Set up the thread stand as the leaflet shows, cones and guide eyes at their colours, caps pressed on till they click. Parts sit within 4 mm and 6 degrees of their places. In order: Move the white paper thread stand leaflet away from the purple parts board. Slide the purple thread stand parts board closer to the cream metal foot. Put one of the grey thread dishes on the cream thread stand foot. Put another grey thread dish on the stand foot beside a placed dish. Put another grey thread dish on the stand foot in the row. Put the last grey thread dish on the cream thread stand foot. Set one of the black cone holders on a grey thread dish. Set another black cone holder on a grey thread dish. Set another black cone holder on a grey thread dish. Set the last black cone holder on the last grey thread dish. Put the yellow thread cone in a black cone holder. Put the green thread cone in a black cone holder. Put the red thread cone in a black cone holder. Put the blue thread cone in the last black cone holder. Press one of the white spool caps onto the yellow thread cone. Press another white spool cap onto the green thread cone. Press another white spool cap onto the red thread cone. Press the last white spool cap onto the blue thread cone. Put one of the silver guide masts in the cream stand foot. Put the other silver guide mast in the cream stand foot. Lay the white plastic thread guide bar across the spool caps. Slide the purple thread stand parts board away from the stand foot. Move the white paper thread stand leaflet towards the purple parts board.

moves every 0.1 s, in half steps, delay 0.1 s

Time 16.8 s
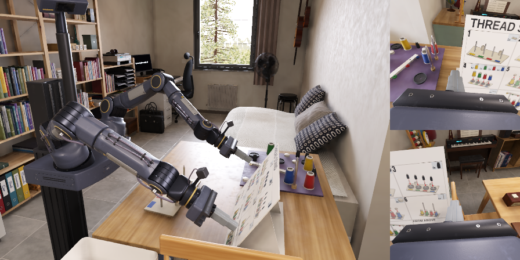C518 R527618405583550477473500404000e411555443 L557619514584550477474500404000e460547573

hold
hold
hold
R500484503 L498486504
R500470503 L498472504
R497456503 L497458503
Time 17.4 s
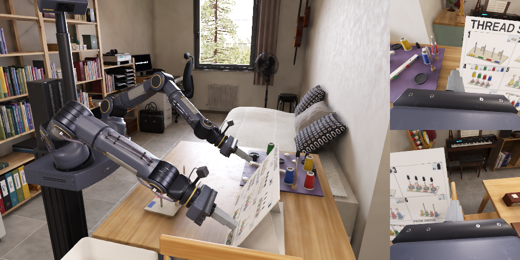C518 R528617405583550477473500404000e411554443 L557617514584550477474500404000e460547573

R497452503 L497454503
R498458504 L499458501
R498472504 L500472503
R499486501 L497486503
L497494503
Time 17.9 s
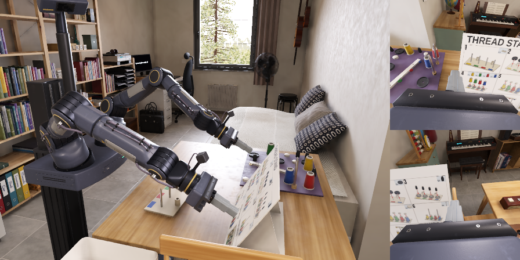C518 R527607405583550477473500404000e410548446 L557608514583550477474500404000e458542576

hold
hold
B500503500
B500513499
B500527498
B500540498
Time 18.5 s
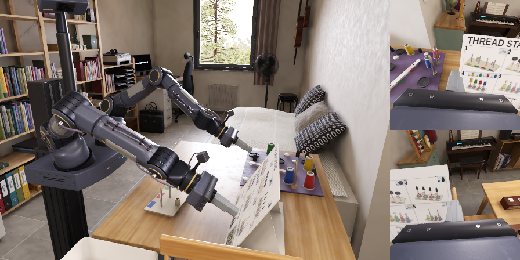C518 R528608406583550477473500404000e411548448 L557608515583550477473500404000e458542578

B499551498
B499557498
B499561498
B500558498
B500553498
